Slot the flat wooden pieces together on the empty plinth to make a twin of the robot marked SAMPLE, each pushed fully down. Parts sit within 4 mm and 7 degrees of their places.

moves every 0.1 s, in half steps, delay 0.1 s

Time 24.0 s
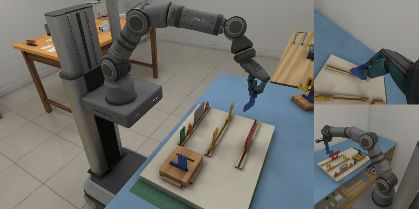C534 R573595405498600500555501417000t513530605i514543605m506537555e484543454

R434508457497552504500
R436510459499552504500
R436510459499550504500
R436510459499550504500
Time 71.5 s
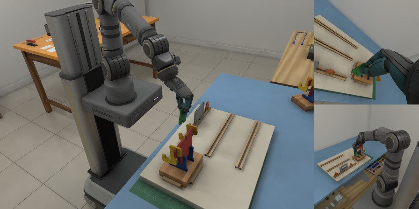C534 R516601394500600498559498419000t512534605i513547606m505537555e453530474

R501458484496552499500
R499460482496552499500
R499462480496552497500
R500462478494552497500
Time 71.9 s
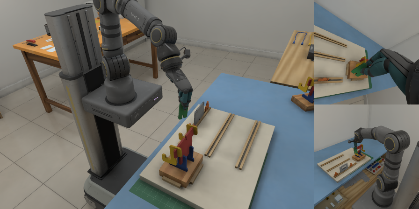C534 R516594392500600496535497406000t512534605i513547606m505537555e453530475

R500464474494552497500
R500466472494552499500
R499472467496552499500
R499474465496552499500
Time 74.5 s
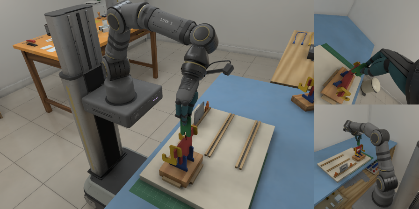C534 R514589367497600491443491419000t513533605i513546606m505537555e470540446

R500516500500498500500
R500516498
R500516498
R502516498
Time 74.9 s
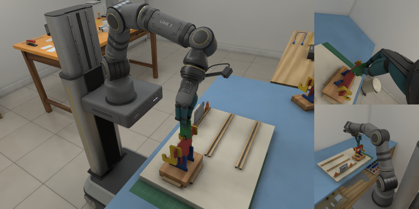C534 R514592367497600491443491418000t513533605i513546606m505537555e470540446

R502516498502500502500
R504514499
R505514497503500505500
R505514497
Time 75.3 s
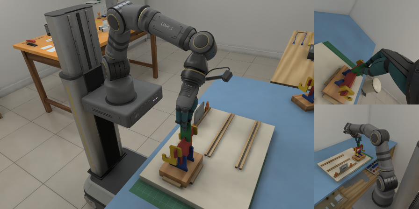C534 R515594367497600492443491418000t513533605i513546606m505537555e470540445

R505516497
R502516498502500502500
R500514498
R500510498
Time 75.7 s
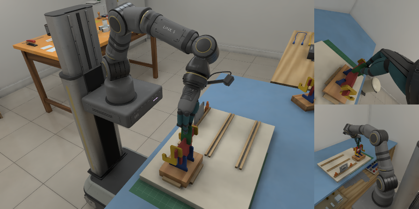C534 R515597366495600493444491418000t513533605i513546606m505537555e472541444

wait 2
R500500500t501507497i501493497
Rt501503499i501497499
R500498500t500499500i500501500
R500496500
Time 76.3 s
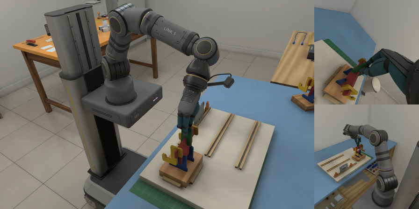C534 R515598366494600493444491418000t513533605i513547606m505537555e472542444

R500494500t500498500i500502500
R500490498t500498500
R500480498t500496500i499504500
R502468502t500491500i499508500m500499503
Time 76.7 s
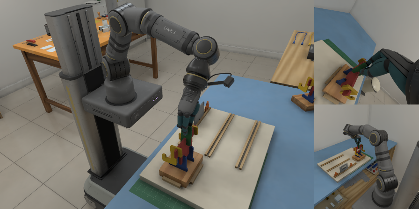C534 R515597366494600493444491418000t513531605i514549606m505537555e472542444

R506456515500494500500t500489499i499510499m500499504
R511450532500484500500m500500504
R518464552502470500500i500504500m500501503
R522480566502460500500m500501503
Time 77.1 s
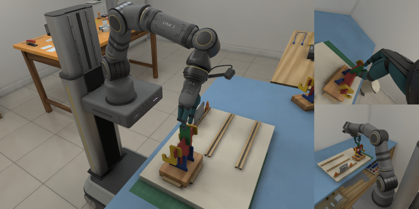C534 R516591368495600493446491416013t513521604i513558605m505536558e471540446

R523498571504454501500m500500502
R521508568504450501500m500500502
R520514562504448501500
R519516558504448501500
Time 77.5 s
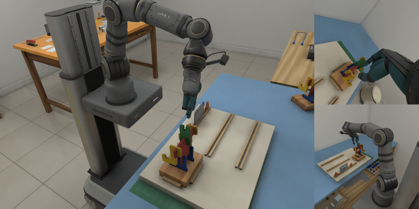C534 R519589379496600493467492406016t513519604i513559606m505537561e466535455

R519518556504448501500m500500501
R518518552504448501500
R518518552504448501500
R516518549504448499500
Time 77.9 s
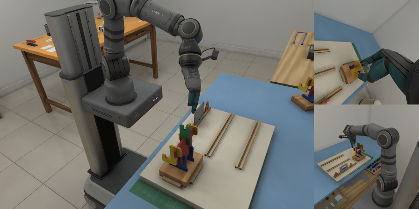C534 R522592388497600494494494400016t513519604i513559606m505537562e461532463

R516518549504448499500
R517518547504448501500
R517518547504448501500
R518518550504448501500
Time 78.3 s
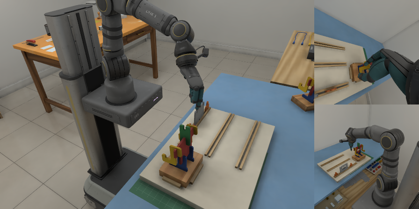C534 R525595396499600495523496403016t513519604i513559606m505537562e457531470

R518518550504448499500
R518518552504446499500
R518520552504446501500
R520522554504448501500
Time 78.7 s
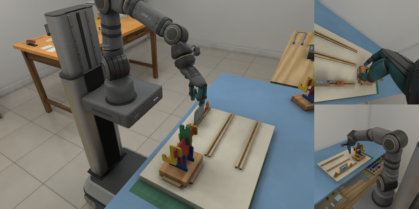C534 R528598404500600497549498413016t513519604i513559606m505537562e455531475

R521526558504448501500
R522528562504448499500
R524534567504452501500
R524538567502458500500
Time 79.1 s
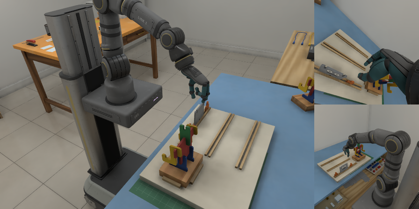C534 R531602413500600499572499430016t513519604i513559606m505537562e453531477

R521542558502470500500
R515544545
R510534528
hold
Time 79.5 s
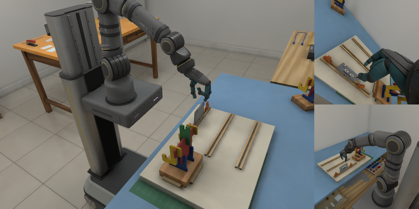C534 R534608423500600500583500445016t513519604i513559606m505537562e452531477

hold
hold
hold
R500516498t500502501i500496500
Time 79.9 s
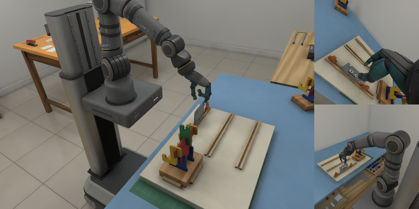C534 R535611425500600500584500446016t513519604i513559606m505537562e453531476

R500532498t500504501i500494500
R500548498t500505500i500494500
R500552498t500506500i500494500
R500548500t500506500i500494500
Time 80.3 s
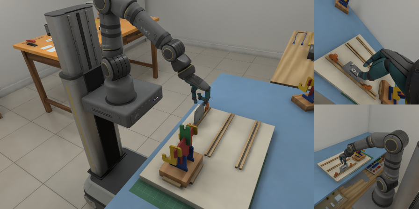C534 R535615424500600500584500446010t513523605i513554606m505537562e454531475

R500536500t500505500i501493500
R500522500t500506500i501493500
Rt500506499i501493499
R500504498t500506500
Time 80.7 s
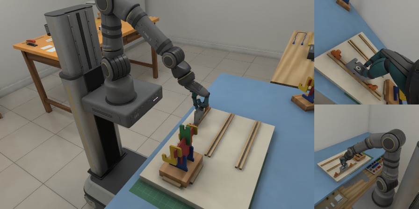C534 R535621425500600500584500446000t513530605i514546606m505537562e457531472

Rt500502499
Rt500506498i501493498m500500499
Rt501508497i502491497m500500497
R500498498
R500492498m500500497
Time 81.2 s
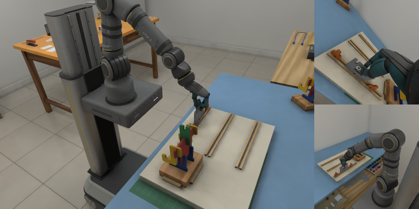C534 R535621425500600500584500446000t513531605i514544606m505537561e457531472

R500480500m500500497
R500468500
R500456500
R500452498i500492497m500500497
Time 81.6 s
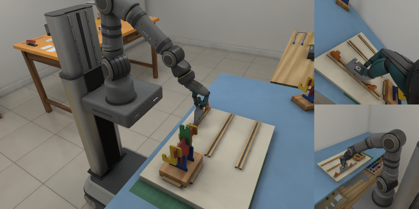C534 R535619425500600500584500446000t513531605i515544606m505537557e456531473

R500464498
R500478498
hold
hold
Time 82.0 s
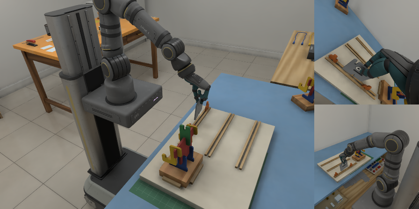C534 R535613425500600500584500446000t512531605i514544606m505537555e454531475

hold
hold
R496482489
R490462474
